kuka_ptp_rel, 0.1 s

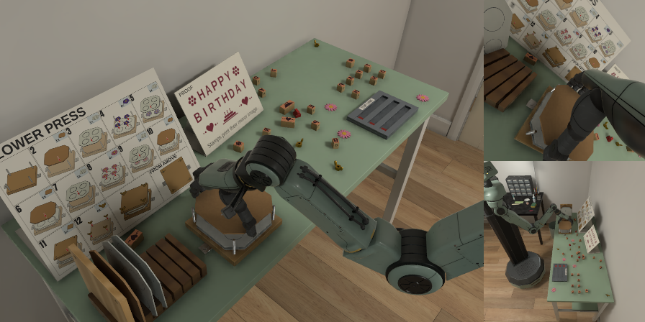R joints -78 28 103 -20 -99 18, 263 592 76, 6 -5 -100, 65 76 0, 115, tips 20 -27 139, 27 138 142, 6 138 143, -16 136 139. Torso joints 535. Base. Camera -359 512 823, 72 4 -69, 5 -100 -1

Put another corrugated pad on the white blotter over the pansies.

PTP_REL {A1 -0.25, A2 -0.22, A3 0.06, A4 -0.53, A5 0.31, A6 -0.02}
